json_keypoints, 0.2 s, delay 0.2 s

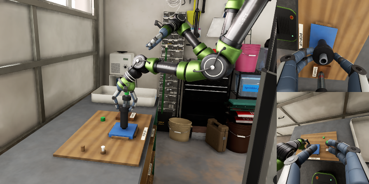R 508 -232 1247, 70 21 -68, 11 -97 -19, 27, tips 0 -23 145, 12 21 146, -12 21 146. L 596 2 950, 5 -2 -100, 99 9 5, 46, tips 0 34 145, 12 -30 146, -12 -29 146. Base. Camera 381 1001 1295, 14 -96 -25, -99 -15 3
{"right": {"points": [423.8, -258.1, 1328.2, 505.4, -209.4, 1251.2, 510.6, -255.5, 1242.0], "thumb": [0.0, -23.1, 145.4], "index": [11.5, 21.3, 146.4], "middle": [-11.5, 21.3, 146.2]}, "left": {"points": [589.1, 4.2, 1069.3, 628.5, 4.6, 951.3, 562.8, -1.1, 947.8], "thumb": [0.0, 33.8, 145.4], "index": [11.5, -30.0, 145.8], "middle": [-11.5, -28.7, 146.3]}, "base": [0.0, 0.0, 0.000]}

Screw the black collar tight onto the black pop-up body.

{"right": {"points": [423.5, -258.0, 1328.3, 505.1, -209.1, 1251.4, 510.3, -255.7, 1242.1], "thumb": [0.0, -23.1, 145.5], "index": [11.5, 21.1, 146.0], "middle": [-11.5, 21.7, 146.1]}, "left": {"points": [588.0, 6.7, 1069.7, 622.4, -2.5, 952.2, 572.3, 8.2, 948.0], "thumb": [0.0, 23.8, 143.4], "index": [11.5, -22.9, 145.5], "middle": [-11.5, -22.7, 145.3]}, "base": [0.0, -0.1, 0.000]}
